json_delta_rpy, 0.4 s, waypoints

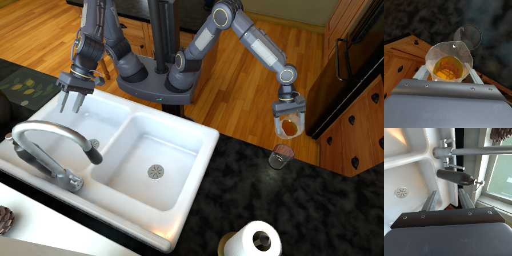R 577 -82 246, 70 -25 -67, 67 -12 74, 53. L 329 715 125, 43 37 -82, 35 -91 -23, 79. Camera 908 455 779, -57 -15 -81, -28 96 2

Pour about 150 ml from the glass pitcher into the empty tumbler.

{"right": {"position": {"x": -0.1, "y": -0.1, "z": 0.1}}, "left": {"position": {"x": 10.6, "y": -3.4, "z": 0.0}, "rotation": {"roll": 1.2, "pitch": 7.1, "yaw": 3.5}, "grip": 0.63}}
